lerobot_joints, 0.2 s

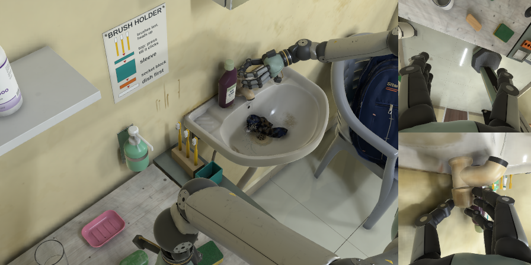R joints 74 56 -116 57 25 42 0, 728 -376 178, 64 71 -31, -74 67 1, 35, tips 0 -28 145, 23 22 146, 0 25 146, -23 4 145. L joints -18 133 9 109 -62 34 -142, 459 444 339, 0 0 -100, 0 -100 0, 126, tips 0 76 145, 23 -74 147, 0 -74 147, -23 -74 147. Torso joints 855. Base. Camera 233 755 1259, 34 -57 -75, -85 -53 1
{"right_j1.pos": 73.5, "right_j2.pos": 55.8, "right_j3.pos": -115.6, "right_j4.pos": 57.0, "right_j5.pos": 24.9, "right_j6.pos": 41.8, "right_j7.pos": 0.3, "right_grip.pos": 28, "right_thumb_x.pos": 0.0, "right_thumb_y.pos": -28.1, "right_thumb_z.pos": 144.8, "right_index_x.pos": 23.0, "right_index_y.pos": 21.9, "right_index_z.pos": 146.1, "right_middle_x.pos": 0.0, "right_middle_y.pos": 24.8, "right_middle_z.pos": 146.1, "right_ring_x.pos": -23.0, "right_ring_y.pos": 4.2, "right_ring_z.pos": 145.1, "left_j1.pos": -18.1, "left_j2.pos": 133.1, "left_j3.pos": 9.4, "left_j4.pos": 108.5, "left_j5.pos": -62.0, "left_j6.pos": 33.7, "left_j7.pos": -142.1, "left_grip.pos": 100, "left_thumb_x.pos": 0.0, "left_thumb_y.pos": 75.7, "left_thumb_z.pos": 144.9, "left_index_x.pos": 23.0, "left_index_y.pos": -74.1, "left_index_z.pos": 146.5, "left_middle_x.pos": 0.0, "left_middle_y.pos": -74.1, "left_middle_z.pos": 146.5, "left_ring_x.pos": -23.0, "left_ring_y.pos": -74.1, "left_ring_z.pos": 146.5, "t1.pos": 854.9, "forward.pos": 0.0, "left.pos": 0.0, "turn_left.pos": 0.0}

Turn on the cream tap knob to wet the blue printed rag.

{"right_j1.pos": 71.4, "right_j2.pos": 52.3, "right_j3.pos": -113.2, "right_j4.pos": 49.7, "right_j5.pos": 26.2, "right_j6.pos": 49.2, "right_j7.pos": 0.8, "right_grip.pos": 16, "right_thumb_x.pos": 0.0, "right_thumb_y.pos": -20.0, "right_thumb_z.pos": 143.1, "right_index_x.pos": 23.0, "right_index_y.pos": 14.6, "right_index_z.pos": 145.0, "right_middle_x.pos": 0.0, "right_middle_y.pos": 20.5, "right_middle_z.pos": 145.4, "right_ring_x.pos": -23.0, "right_ring_y.pos": 3.1, "right_ring_z.pos": 145.1, "left_j1.pos": -18.3, "left_j2.pos": 133.1, "left_j3.pos": 9.3, "left_j4.pos": 108.3, "left_j5.pos": -62.0, "left_j6.pos": 33.7, "left_j7.pos": -142.2, "left_grip.pos": 100, "left_thumb_x.pos": 0.0, "left_thumb_y.pos": 75.7, "left_thumb_z.pos": 144.9, "left_index_x.pos": 23.0, "left_index_y.pos": -74.1, "left_index_z.pos": 146.5, "left_middle_x.pos": 0.0, "left_middle_y.pos": -74.1, "left_middle_z.pos": 146.5, "left_ring_x.pos": -23.0, "left_ring_y.pos": -74.1, "left_ring_z.pos": 146.5, "t1.pos": 854.9, "forward.pos": 0.0, "left.pos": 0.0, "turn_left.pos": 0.0}
